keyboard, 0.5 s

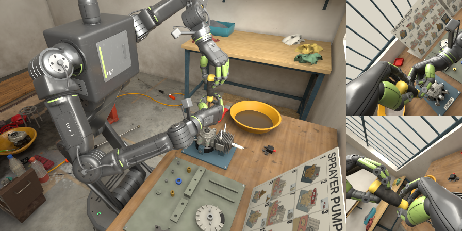R 127 439 691, 6 1 100, 100 1 -6, 15, tips 16 31 123, 26 62 125, 0 59 124, -10 43 56, -22 42 51. L 125 373 693, 0 100 0, -69 0 73, 21, tips 19 -29 124, 23 -65 125, 4 -64 125, -12 -60 122, -28 -61 109. Base. Camera 1476, -1 60 80, 100 2 0

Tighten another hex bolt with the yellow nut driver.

R> e6 x14 L> w1 e6 x15 thumb -1 0 0
